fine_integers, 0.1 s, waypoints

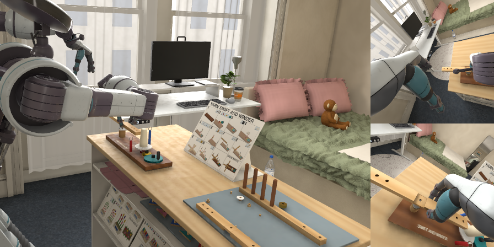R 640 449 118, -1 4 -100, 100 -1 -1, 30, tips 21 33 153, 34 83 155, 9 84 154. L 454 576 382, 0 0 -100, -82 -57 0, 119, tips 21 14 152, 30 -130 154, 6 -130 154. Base. Camera -233 -1396 755, 54 79 -29, 84 -54 7
63994,44905,11827,-22080,-21813,-368,3010,2090,3323,15283,3355,8349,15466,872,8396,15385,45354,57607,38188,27800,-14582,17,11900,2149,1369,15189,2992,-12971,15356,581,-13022,15446,0,0,0

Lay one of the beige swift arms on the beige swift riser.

63967,44861,11116,-22090,-21903,-342,1519,2420,5896,14502,3216,6942,15064,805,7343,14981,45400,57581,38221,27810,-14553,-26,11900,2149,1369,15189,2992,-12971,15356,581,-13022,15446,11,-6,-8
